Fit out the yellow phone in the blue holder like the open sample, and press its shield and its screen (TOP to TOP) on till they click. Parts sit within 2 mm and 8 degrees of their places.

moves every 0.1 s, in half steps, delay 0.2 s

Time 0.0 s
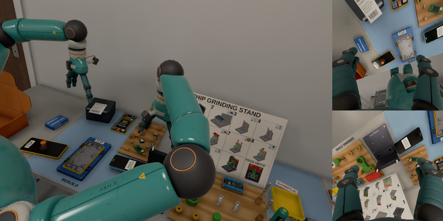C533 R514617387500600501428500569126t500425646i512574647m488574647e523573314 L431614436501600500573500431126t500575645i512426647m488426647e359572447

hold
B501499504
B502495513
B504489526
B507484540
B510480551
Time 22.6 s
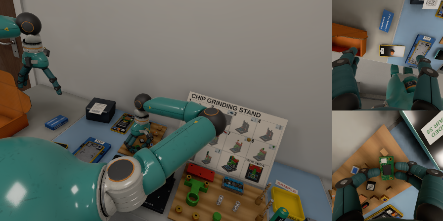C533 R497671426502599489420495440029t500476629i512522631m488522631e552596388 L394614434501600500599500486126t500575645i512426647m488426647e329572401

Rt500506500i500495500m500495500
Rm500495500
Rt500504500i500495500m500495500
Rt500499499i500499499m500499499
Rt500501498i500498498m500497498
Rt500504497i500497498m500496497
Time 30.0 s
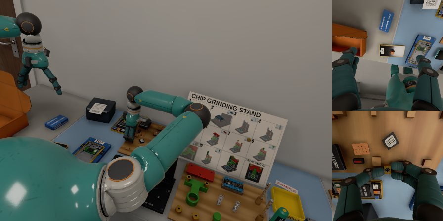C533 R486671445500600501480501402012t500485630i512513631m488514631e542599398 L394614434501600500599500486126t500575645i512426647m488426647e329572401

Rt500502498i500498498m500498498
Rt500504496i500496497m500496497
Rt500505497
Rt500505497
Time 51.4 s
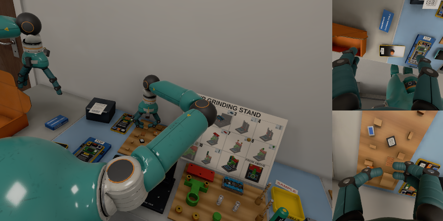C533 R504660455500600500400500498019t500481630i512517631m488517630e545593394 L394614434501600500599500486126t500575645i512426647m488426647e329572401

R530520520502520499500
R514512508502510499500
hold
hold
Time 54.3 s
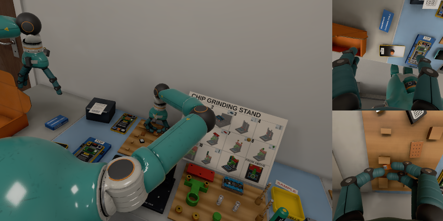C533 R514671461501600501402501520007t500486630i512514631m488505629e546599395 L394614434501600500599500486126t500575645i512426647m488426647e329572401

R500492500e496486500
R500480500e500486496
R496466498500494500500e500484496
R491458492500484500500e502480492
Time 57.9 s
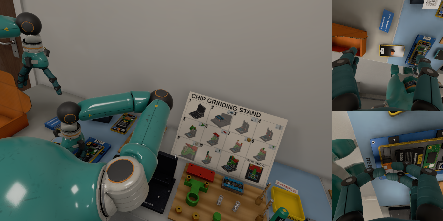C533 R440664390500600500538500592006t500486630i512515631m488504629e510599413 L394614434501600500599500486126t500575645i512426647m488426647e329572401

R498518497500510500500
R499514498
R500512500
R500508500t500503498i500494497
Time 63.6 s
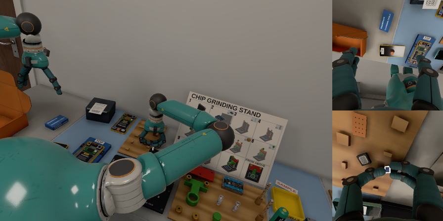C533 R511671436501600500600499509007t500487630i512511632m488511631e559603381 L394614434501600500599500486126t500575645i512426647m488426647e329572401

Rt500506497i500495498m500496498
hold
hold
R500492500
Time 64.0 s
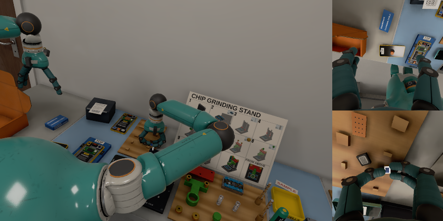C533 R511671436501600500600499509007t500487629i512511631m488511631e559603381 L394614434501600500599500486126t500575645i512426647m488426647e329572401

R500482500
R496468498500502500500
R490458494500506500500
R472456484500520500500
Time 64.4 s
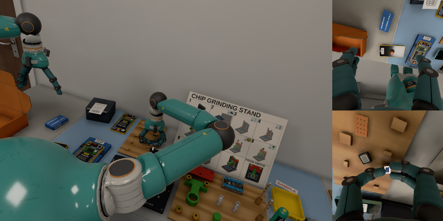C533 R511668435501600500600499509007t500487630i512511631m488511631e559603381 L394614434501600500599500486126t500575645i512426647m488426647e329572401

R451460470500536500500
R425468458498556501500e478478522
R406474448498570501500e471476530
R398482443500576500500e459482542
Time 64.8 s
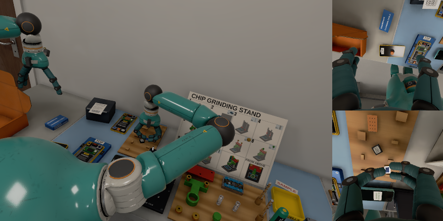C533 R502659431501600500599499488007t500487630i512511631m488511631e558599381 L394614434501600500599500486126t500575645i512426647m488426647e329572401

R394490439500580500500e455484546
R394496439500582500500e442478552
R394500439498582501500
R394506439498582501500
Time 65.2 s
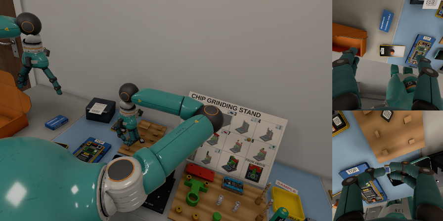C533 R479656418500600500577500436007t500487630i512511631m488511631e550595390 L394614434500600500599500486126t500575645i512426647m488426647e329572401

R395512440500582500500
R395514440500582500500
R395518440501580502500e390482545
R407522447501572502500e394484533
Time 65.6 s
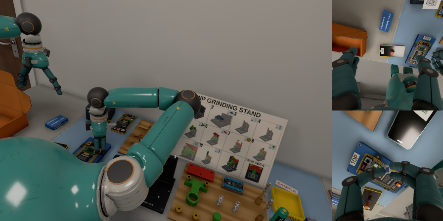C533 R455657405500600500525500403007t500487630i512511631m488511631e532591402 L394614434500600500599500486126t500575645i512426647m488426647e329572401

R425524458501560502500e409492522
R446522471501542502500
R467518482498526501500
R484510493498514501500
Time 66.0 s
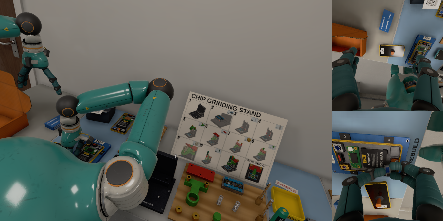C533 R436662394500600501477501403007t500487630i512511631m488511631e508587410 L394614434500600500599500486126t500575645i512426647m488426647e329572401

hold
hold
hold
R500508500501496502500
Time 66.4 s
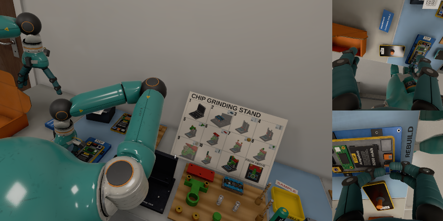C533 R433664392500600501468501405007t500487630i512511631m488511631e502588411 L394614434501600500599500486126t500575645i512426647m488426647e329572401

R499516498501494502500
R499516498
R500514500
R500512500
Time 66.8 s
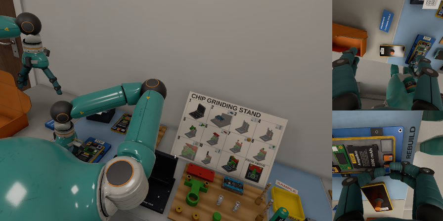C533 R433666392499600501471501404007t500487630i512511631m488511631e503589412 L394614434501600500599500486126t500575645i512426647m488426647e329572401

R500508500t500504498i500496498m500497499
R500504500t500501499i500499499m500499499
Rt500499500i500501500m500501500
Rt500498500i500503500m500503500
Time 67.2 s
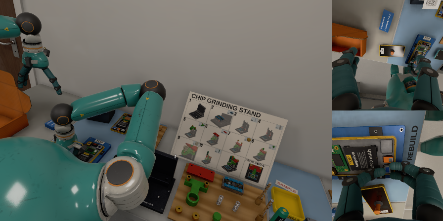C533 R433669392499600501471501404007t500487630i512511631m488511631e502591412 L394614434501600500599500486126t500575645i512426647m488426647e329572401

Rt500497500
Rt500498500
hold
Ri500502501
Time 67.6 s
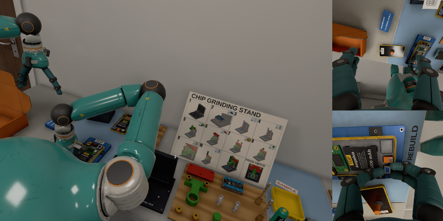C533 R433669392499600501471501404011t500485630i512513631m488514631e502591412 L394614434501600500599500486126t500575645i512426647m488426647e329572401

hold
hold
R500490500i500502501
R500480500
R504468502500498500500
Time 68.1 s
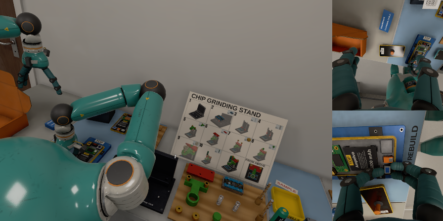C533 R433669392499600501471501404013t500484630i512514631m488514631e502591412 L394614434501600500599500486126t500575645i512426647m488426647e329572401

R512458509500496500500t500496500i500504500m500504500
R533458525500492500500t500495500m500505500
R556464542500484500500i500504499
R579476558500478500500
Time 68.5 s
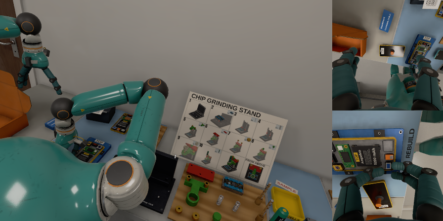C533 R434662393499600501472501404014t500484630i512516632m488515631e505588411 L394614434501600500599499486126t500575645i512426647m488426647e329572401

R595486573500472500500e605506463
R602494578499470498500
R602500578499470498500
R604508577501470497500
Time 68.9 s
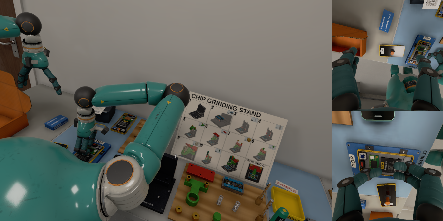C533 R451656405499600501488501401023t500480630i512519631m488519631e525588405 L394614434501600500599499486126t500575645i512426647m488426647e329572401

R604512577502470499500
R602516578502468499500
R598520575502470499500
R590524568502472499500
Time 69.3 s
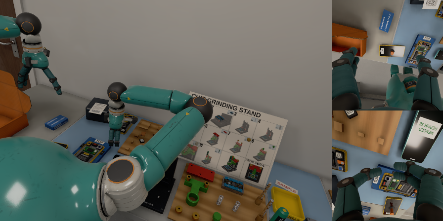C533 R474657422499600500510500400023t500480630i512520631m488519631e543593395 L394614434501600500599499486126t500575645i512426647m488426647e329572401

R578526559502476499500e519514485
R556526542501484497500e509508492
R533522525502490499500
R513512511
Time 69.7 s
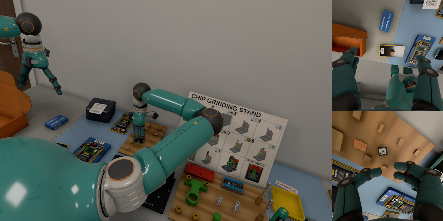C533 R494662437499600501530501405023t500480630i512520631m488519631e551598389 L394614434501600500599499486126t500575645i512426647m488426647e329572401

R504502502500498500500
hold
hold
hold
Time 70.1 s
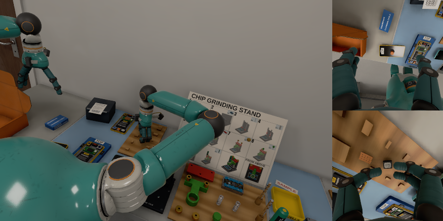C533 R499665441500600501535501406023t500480630i512520631m488519631e552599389 L394614434501600500599499486126t500575645i512426647m488426647e329572401

hold
R500512500
R500522500
R499524498
R499520498
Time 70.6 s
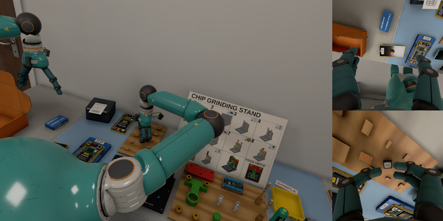C533 R499666441500600501535501406023t500480630i512520631m488519631e552599389 L394614434501600500599499486126t500575645i512426647m488426647e329572401

R500514500
R500508500
hold
hold
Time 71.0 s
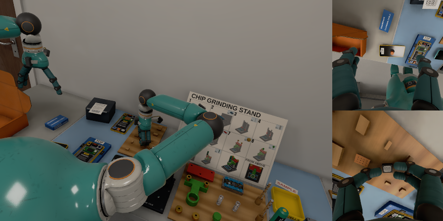C533 R499670440500600501535501406023t500480630i512520631m488519631e552601390 L394614434501600500599500486126t500575645i512426647m488426647e329572401

Rt500506500i500496500m500495500
Ri500495500
Rt500506500i500495500m500495500
Rt500499500i500495500m500499500
